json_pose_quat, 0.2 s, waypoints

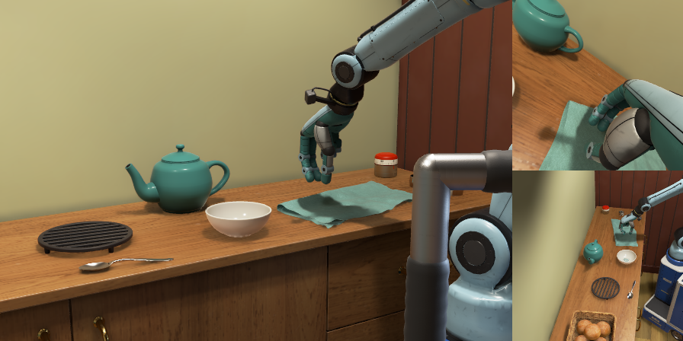R 575 281 91, -8 -4 -100, 88 46 -9, 26, tips 18 34 148, 28 77 149, 7 78 149, -12 48 79, -26 47 71. Camera -921 397 433, 98 1 -22, 1 -100 -1
{"arm": {"position": [0.575, 0.281, 0.091], "rotation": [0.024, -0.518, -0.854, 0.039], "gripper": 0.026, "thumb": [0.018, 0.034, 0.148], "index": [0.028, 0.077, 0.149], "middle": [0.007, 0.078, 0.149], "ring": [-0.012, 0.048, 0.079], "little": [-0.026, 0.047, 0.071]}}

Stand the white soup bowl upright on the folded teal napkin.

{"arm": {"position": [0.570, 0.299, 0.094], "rotation": [0.050, -0.553, -0.830, 0.056], "gripper": 0.027, "thumb": [0.018, 0.033, 0.148], "index": [0.028, 0.078, 0.149], "little": [-0.025, 0.047, 0.071]}}
